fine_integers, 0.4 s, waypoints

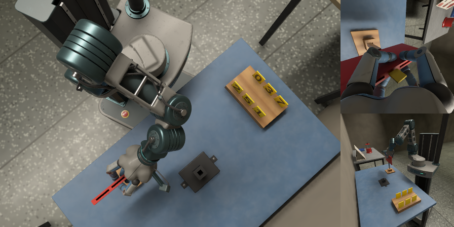R 177 -382 242, -28 -61 -74, -86 -18 48, 15, tips 0 -15 154, 20 0 156, 0 20 156, -14 0 153. Base. Camera 283 -247 1090, -7 12 -99, 90 44 -1
17693,-38197,24210,19794,-13694,1663,1546,0,-1493,15353,1995,0,15602,0,1952,15583,-1412,0,15333,0,0,0

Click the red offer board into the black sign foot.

30915,-31658,25264,19849,-13579,1671,87,0,325,14210,-1610,200,12993,100,-1649,12981,1290,200,13424,28,0,-4
